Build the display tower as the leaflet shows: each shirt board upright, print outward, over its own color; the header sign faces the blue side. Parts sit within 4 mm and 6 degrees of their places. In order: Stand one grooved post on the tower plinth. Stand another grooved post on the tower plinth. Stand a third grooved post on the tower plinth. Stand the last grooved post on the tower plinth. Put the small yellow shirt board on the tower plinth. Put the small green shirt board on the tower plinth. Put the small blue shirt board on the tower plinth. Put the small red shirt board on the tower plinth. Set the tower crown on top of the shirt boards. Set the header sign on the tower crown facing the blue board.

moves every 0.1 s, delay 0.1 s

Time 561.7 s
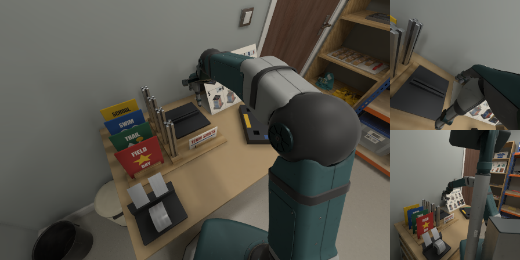C550 R500611396500600500471500596096t515488623i521606624m504606625e538541287 E518550

hold
R500499500
R500495500e500496500
R500490500e500490500
R501486500e500485500
R501483500e500482500
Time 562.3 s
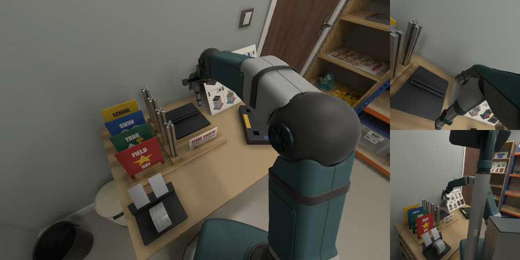C550 R500611396499600500471500596096t515488623i521606624m504606625e538540287 E518550

R500479500e500480500
R500474500e500478499
R500473500e500478499
R500475500e500478499
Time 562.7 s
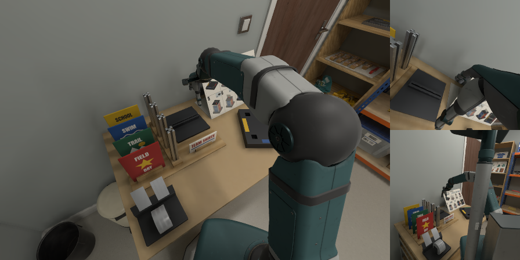C550 R500610396500600500471500596096t515488623i521606624m504606625e538540286 E518550

R500478500e500478500
R500479500e500478500
R500479500e500478500
R500478500e500478500
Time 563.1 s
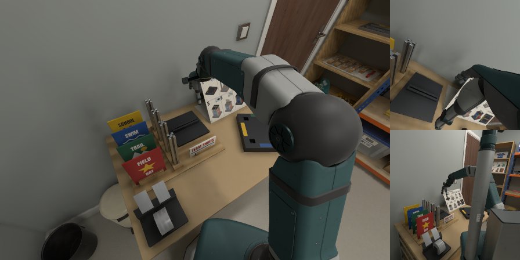C550 R500609396500600500471500596096t515488623i521606624m504606625e538540286 E518550

R500478500e500478500
R501479499e500478500
R501478500e500478500
R500477500e500478500
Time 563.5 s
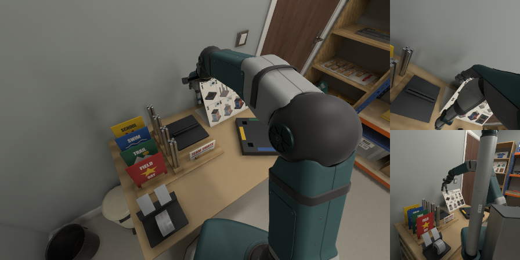C550 R500610396500600500471500596096t515488623i521606624m504606625e538540286 E518550

R500478500e500478500
R500478500e500478500
R500478500e500478500
R500479500e500478500
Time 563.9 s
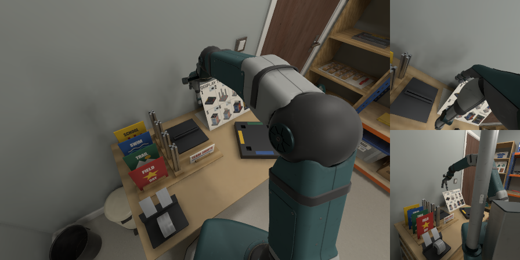C550 R500609396500600500471500596096t515488623i521606624m504606625e538540286 E518550

R500479500e500478500
R500477500e500478500
R500478500e500478500
R500478499e500478500
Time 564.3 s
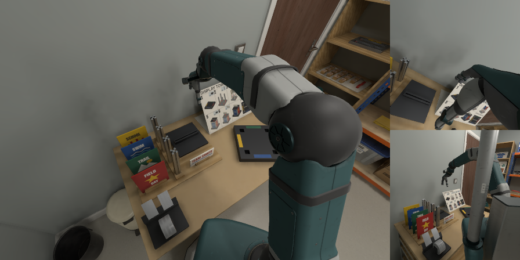C550 R500609396500600500471500596096t515488623i521606624m504606625e538540286 E518550

R501479500e500478500
R501478500e500478500
R500478500e500478500
R500478500e500478500
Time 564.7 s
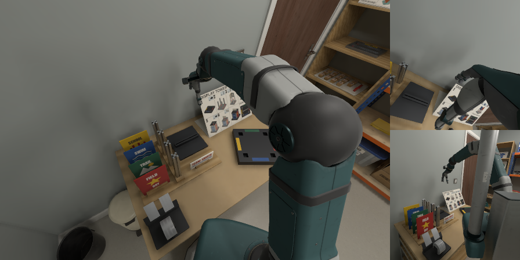C550 R500610396500600500471500596096t515488623i521606624m504606625e538540286 E518550

R500481500e500479500
R500485500e500480501
R500489500e500484501
R500493500
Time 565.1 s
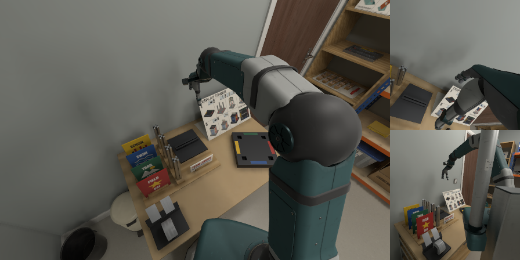C550 R500611396500600500471500596096t515488623i521606624m504606625e538540287 E518550

hold
hold
Rt504502501i500502499
Rt531521502i501510496m500507499
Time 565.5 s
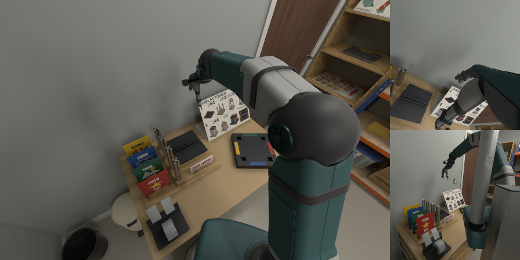C550 R500611396500600500471500596096t515488623i521606624m504606625e538541287 E518550

Rt555551491i503526485m500518496
Rt555578471i505533477m500531489
Rt520589454i505528477m500537480
Rt490569460m500524485
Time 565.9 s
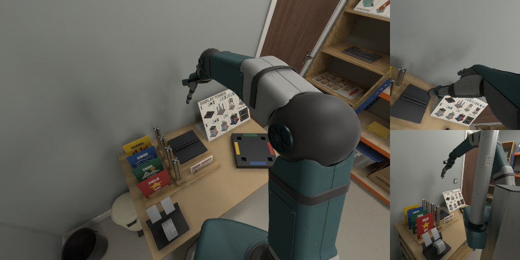C550 R500611396500600500471500596069t578548608i525632609m504631619e538541287 E518550

Rt479539477i501508491m500512490
Rt488513493i500501499m501505495
Rt494504499i499486509m501495504
Rt501498501i498463512m501471514
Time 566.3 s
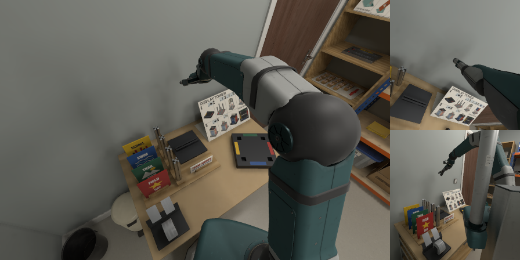C550 R500611396500600500471500596029t561600576i526639602m504651604e538541287 E518550

Rt499498502i497451505m500447512
Rt504496502i498458493m500444500
Rt502496503
Rt503497502i500491495
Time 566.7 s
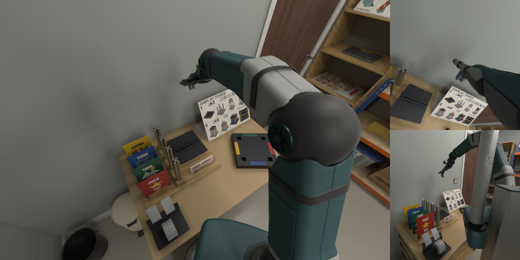C550 R500611396500600500471500596000t562599578i523585608m505592615e538541287 E518550

Rm500496497
hold
R503501499i499487493m500485492
R508503498501501501500
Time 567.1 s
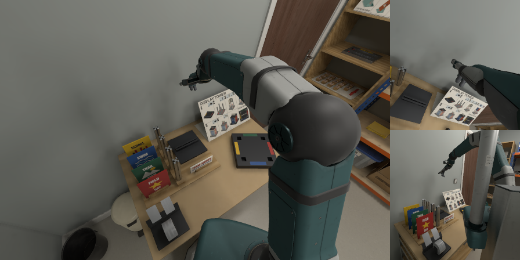C550 R500611396500600500471500596000t565596580i523578604m505581609e538541286 E518550

R516506495503503501500i499488492m500487492
R526510492505505502500t499500500i500497498m500497498
R537515490507506502500i500497497m500496497
R547520487509508502500i500499499m500498499
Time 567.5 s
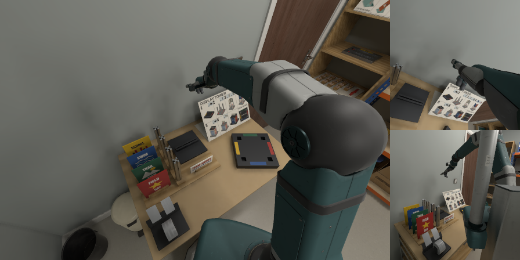C550 R510615393497600507477493597000t564596580i522567597m505569603e542538281 E518550

R554523485511509502500t501500500
R557524485511510501500
R558524485511510501500
R559525485511511500500
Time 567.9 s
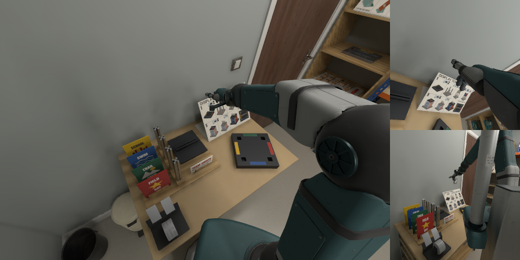C550 R532625388497597523492476597000t565596580i522566596m505567601e547535273 E518550

R558525485511511499500
R557525485511511498500
R554523486510510497500
R546520488508509497500
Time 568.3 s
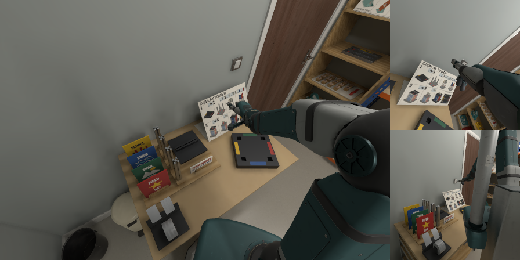C550 R555635382503592539506461592000t565596580i522566596m505567601e551535273 E518550

R536515491507507498500
R525510494505505498500
R515506496
R508503498
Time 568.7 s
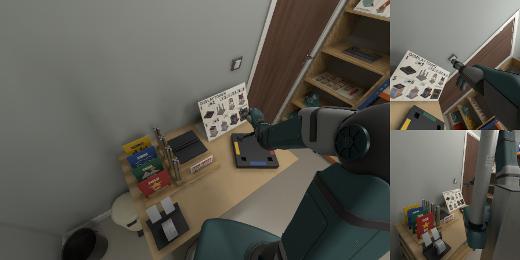C550 R566639379508589545511454588000t565596580i522566596m505567601e554536276 E518550

hold
R501500500500500500500
hold
Rt520476508
Rt519475510
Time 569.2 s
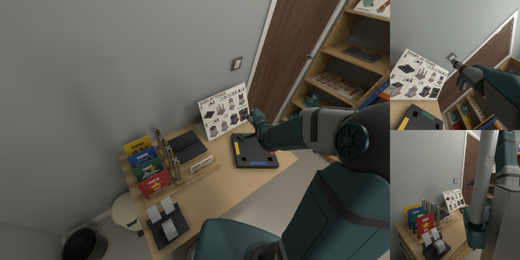C550 R567640379509589545512454588000t569592582i522566596m505567601e554536277 E518550

Rt518475509
Rt513473507
Rt508473508
Rt504474509
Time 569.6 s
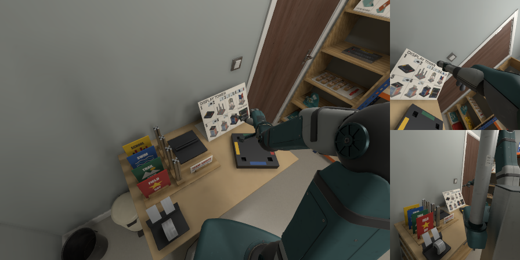C550 R567640379509589545512454588000t590557594i522566596m505567601e554536277 E518550

Rt501472508
Rt499472507
Rt495471507
Rt492472506
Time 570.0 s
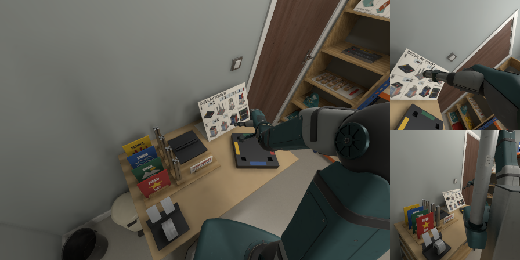C550 R567640379509589545512454588028t589524604i522566596m505567601e554536277 E518550

Rt489473505
Rt486473504
Rt485481504
Rt484488505 B504500499
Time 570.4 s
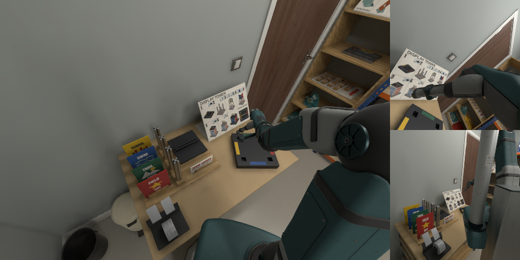C550 R567640379509589545512454588059t573492610i522566596m505567601e554536277 E518550

Rt482495507 B516500495
Rt479497507 B531500489
Rt478499507 B542499485
Rt479499505 B543499484
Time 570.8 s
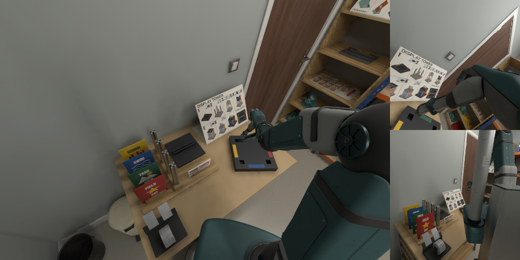C550 R567640379509589545512454588065t548486619i522566596m505567601e554536277 E518550

Rt478500504 B533500489
Rt480501502 B516500496
Rt481502501 B504500504
Rt487502501 B501500515
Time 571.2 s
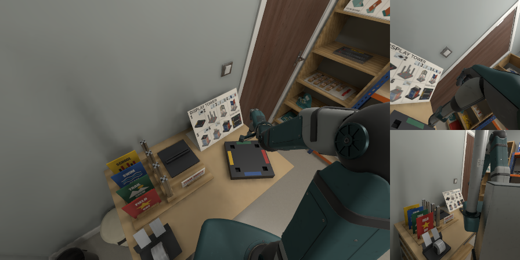C550 R567640379509589545512454588065t522486623i522566596m505567601e554536276 E518550

B502500528
B504500540
R499501501 B505500551
B505500560
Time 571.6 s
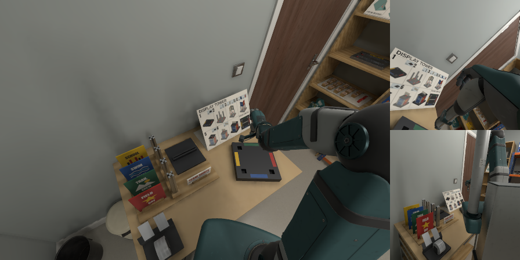C550 R566640379508589545512454588063t515488623i522566596m505567601e554536277 E518550

B506500568
B507500574
R499500500 B507501578
B507501580
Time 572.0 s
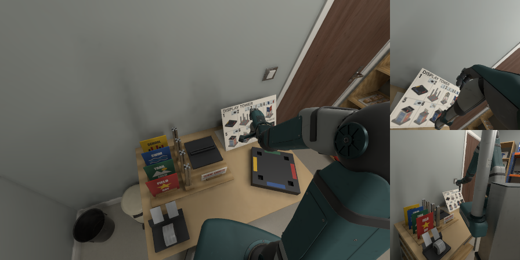C550 R566640379508589545511454588063t515488623i522566596m505567601e554536276 E518550

B507501580
B507501578
B507501574
B507500568
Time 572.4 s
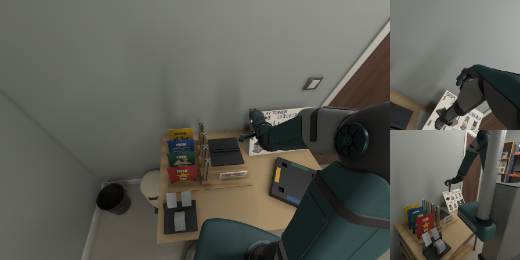C550 R566640379508589545511454588063t515488623i522566596m505567601e554536277 E518550

R500500500 B506500561
B505500552
R501499500 B504500542
B503500530
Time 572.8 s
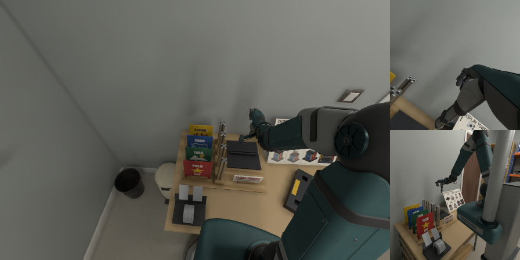C550 R566640379508589545511454588063t515488623i522566596m505567601e554536277 E518550

B501500518
hold
R501500499
hold
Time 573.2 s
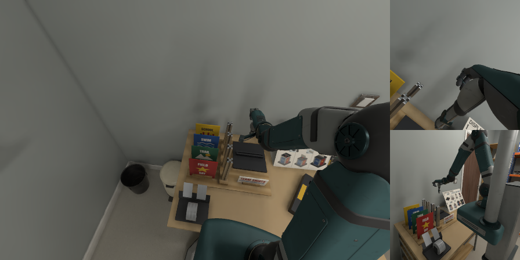C549 R567640379509589545512454588063t515488623i522566596m505567601e554536277 E518550

hold
hold
R500500497498500500500
R499501492495500501500
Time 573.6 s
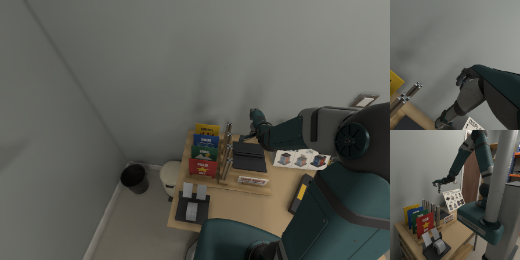C550 R567640379509589544512455589063t515488623i522566596m505567601e554536276 E518550

R498503485491500501500
R497504479487500502500
R497505473482500503500
R496506469480500503500
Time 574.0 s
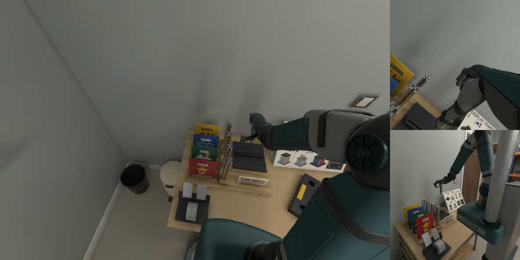C550 R565642370506596527513472595063t515488623i522566596m505567601e553534269 E518550

R496506470481500503500
R497505475484500503500
R498503484488500502500
R499502491492500501500
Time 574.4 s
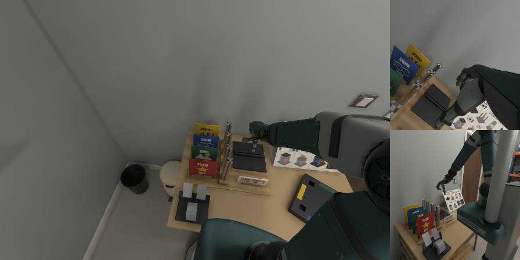C550 R564644358503600505513495599063t515488623i522566596m505567601e552533264 E518550

R500501495
hold
hold
hold
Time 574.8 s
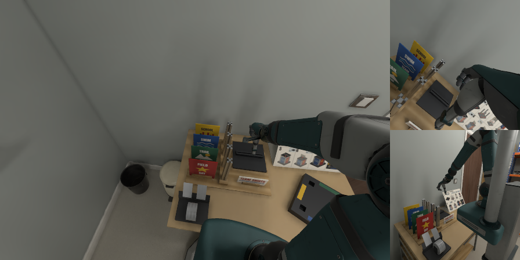C550 R564644357502600502513498599063t515488623i522566596m505567601e552532263 E518550

R499501501498499499500
R498501502496497499500
R496502503492493498500
R494503504488490496500
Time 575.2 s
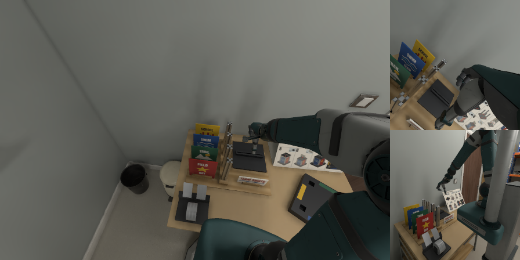C550 R563645357504600496508504600063t515488623i522566596m505567601e552533265 E518550

R491504506485486495500
R489505507482483495500
R488506507480480495500
R488506507479479496500
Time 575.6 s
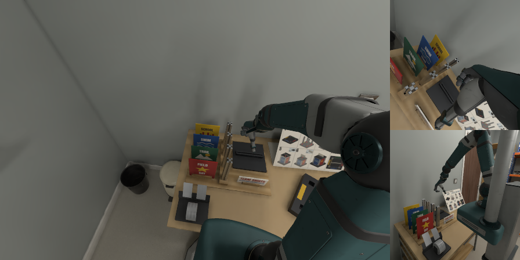C550 R560647359515595473486529595063t515488623i522566596m505567601e553536276 E518550

R487506507480480497500
R488506506481480498500
R490506505484483499500
R492505504487486500500
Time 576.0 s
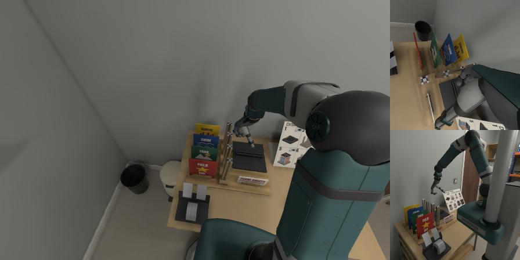C550 R555649361529584455462554576063t515488623i522566596m505567601e552542289 E518550

R494503503491491500500
R497502501495494500500
R499501500
hold
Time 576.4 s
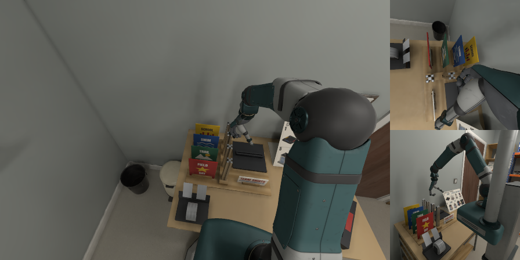C550 R554650361534580450455560566063t515488623i522566596m505567601e551545294 E518550

hold
R498501499500497500500
R496502497500494500500
R493504494500488500500
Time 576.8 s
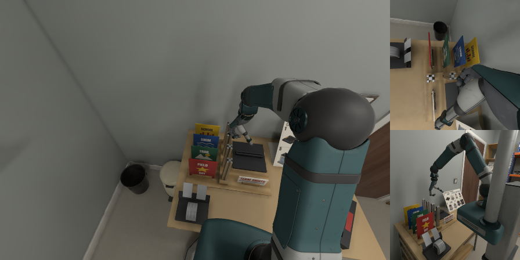C550 R553650361536580452453560564063t515488623i522566596m505567601e550545294 E518550

R491506491500482500500
R487508489500475500500
R484510486500471500500
R483512485500469500500
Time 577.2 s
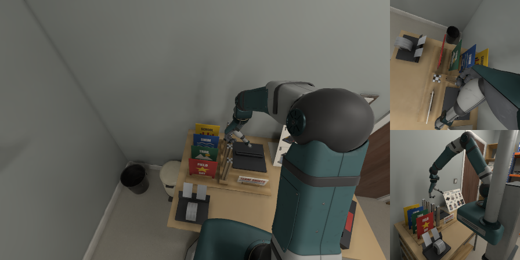C550 R548654357550580467434560545063t515488623i522566596m505567601e547543292 E518550

R484514485500469500500
R487517487500473500500
R490518489500479500500
R494517493499487500500
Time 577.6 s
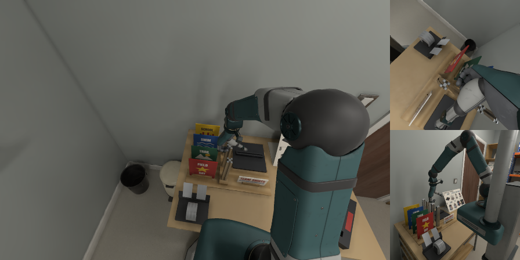C550 R543660352559580488422560516063t515488623i522566596m505567601e544543291 E518550

R497514497500494500500
R499508499500498500500
hold
hold
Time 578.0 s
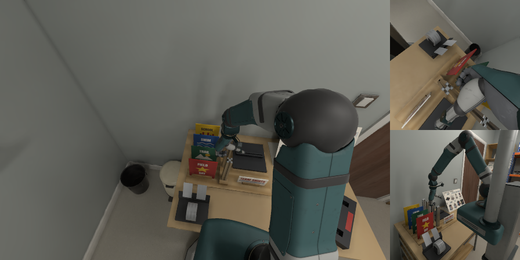C550 R542664351560580492421560511063t515488623i522566596m505567601e544544293 E518550

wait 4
Rt498504501
Rt497510502
hold
Rt499508501
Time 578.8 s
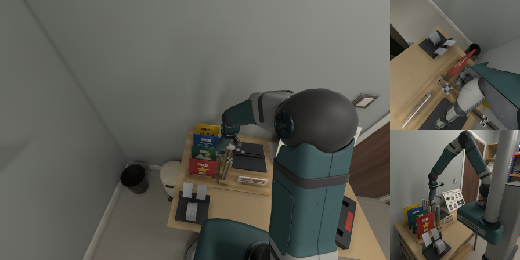C550 R542664351560580492421560511057t513494624i522566596m505567601e544544293 E518550

Rt501507501
Rt501507500
Rt501508500
Rt501507500
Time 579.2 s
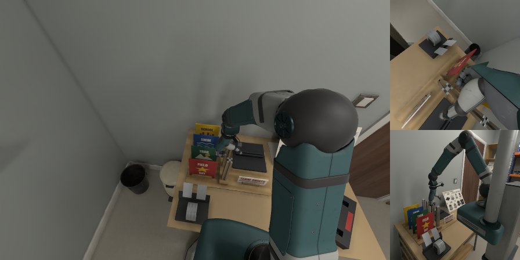C550 R542664351560580492421560511046t514505625i522566596m505567601e544544293 E518550

Rt501508500
Rt501508499
Rt501507499
hold
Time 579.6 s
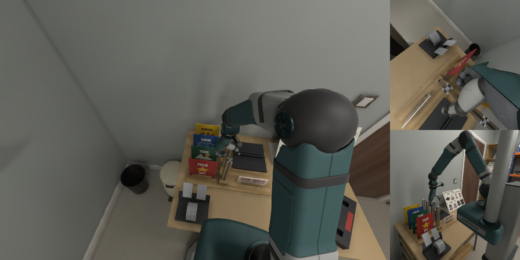C550 R542664351560580492421560511036t515515625i522566596m505567601e544544293 E518550

R500501499
R500504497
R500508495
R499515494
R499521493
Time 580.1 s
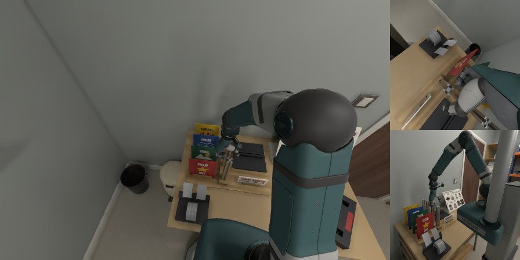C550 R542667350560580492421560512035t515516624i522566596m505567601e543545294 E518550

R500523495
R501520499
R502516500
R502511499
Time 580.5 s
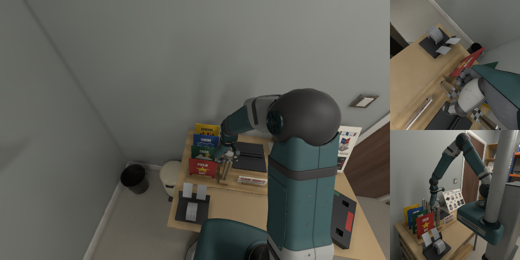C550 R542676349560580491421560511035t515516624i522566596m505567601e543548299 E518550

hold
hold
hold
Rt498508501
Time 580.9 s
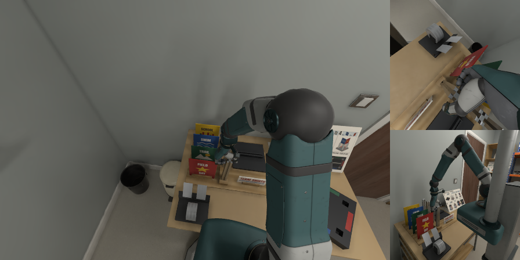C550 R543678348560580492421560511035t515516624i522566596m505567601e543549299 E518550

Rt498513499
Rt499515498
Rt501515497
Rt502513498
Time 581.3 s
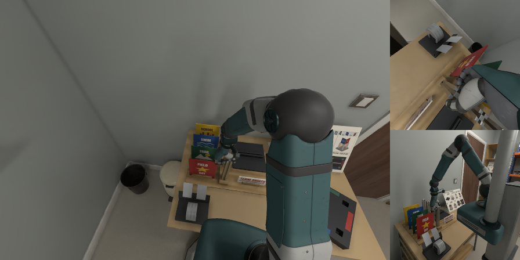C550 R543678348560580492421560511021t514530623i522566596m505567601e543549299 E518550

Rt502512497
Rt502513497
Rt502513497m500499500
hold
Rt501513497i500499500
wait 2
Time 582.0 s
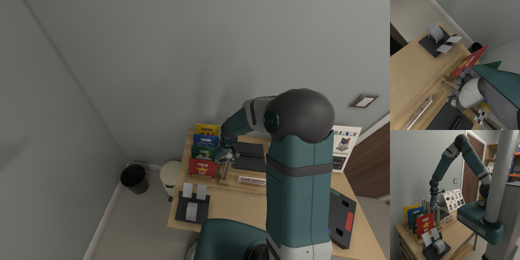C550 R543677349560580492421560511019t514534624i522567596m505569601e543548299 E518550

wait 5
R501496500
R501489500
R500476500
R500464500
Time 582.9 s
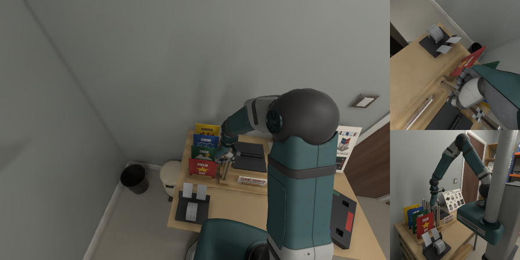C550 R543672348560580492421560511018t514535624i522567596m505570602e543546296 E518550

R500454500
R504452498500501500500
R522462489500504500500
R542476480499507500500
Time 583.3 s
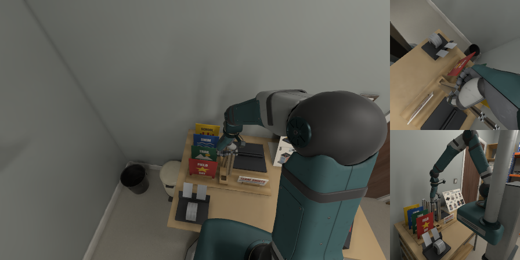C550 R546654347559580491421560513018t515535624i522567596m505570602e546539283 E518550

R554488474499508500500
R556494473499508500500
R556498472500508500500
R556499472500509500500
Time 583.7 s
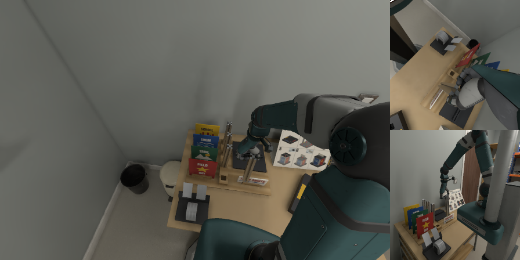C550 R569651335558580484423560522018t514535624i522567596m505570602e553535273 E518550

R557500472500509500500
R557500473499509500500
R557500473499508500500
R557500472500508500500
